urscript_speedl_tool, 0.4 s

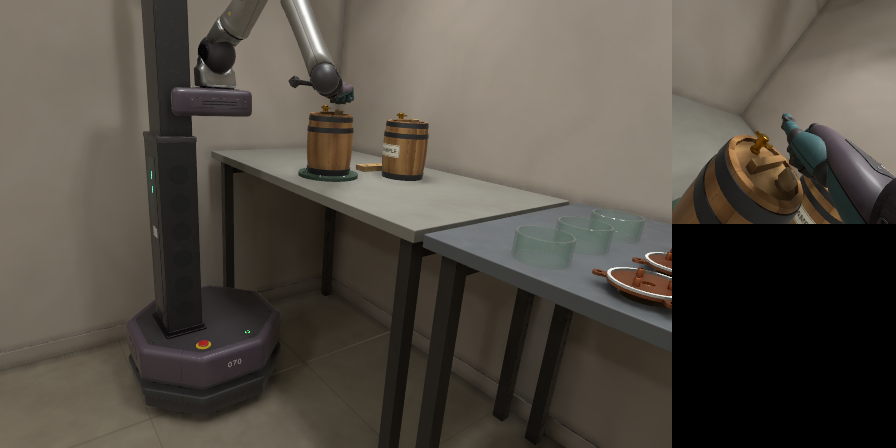R 6 62 1422, 14 79 60, 19 -62 76, 0, tips 55 100 78, 23 47 57, 5 47 58, -12 46 57, -29 46 55. Base. Camera 1073, 2 29 96, 100 -6 0

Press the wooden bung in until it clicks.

speedl(in_tool([-0.006, -0.022, 0.026, 0.00, 0.00, 0.00]), a=5)
rq_move(255)
set_thumb([0.000, 0.000, 0.000])
set_index([0.000, 0.000, 0.000])
set_middle([0.000, -0.002, -0.008])
set_ring([0.000, -0.003, -0.005])
set_little([-0.002, 0.000, -0.003])
set_base([0.000, 0.000, 0.000])
